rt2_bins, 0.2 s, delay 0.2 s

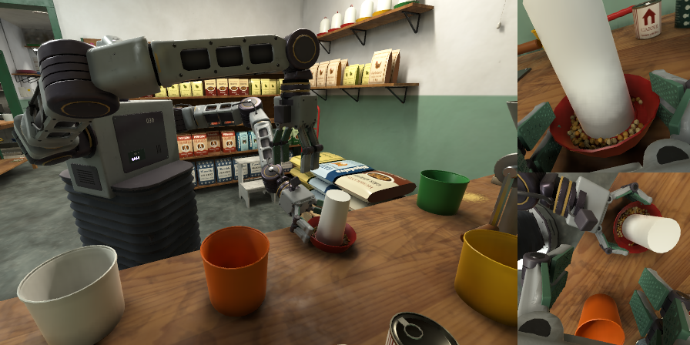R 690 -98 214, 2 -1 -100, 87 -49 2, 80. L 771 -68 34, 79 -52 -31, -55 -83 -1, 107. Camera 814 -614 369, -36 87 -33, 93 38 -2

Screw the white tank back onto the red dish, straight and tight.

0 126 127 129 128 128 128 72 135 131 124 128 128 128 14
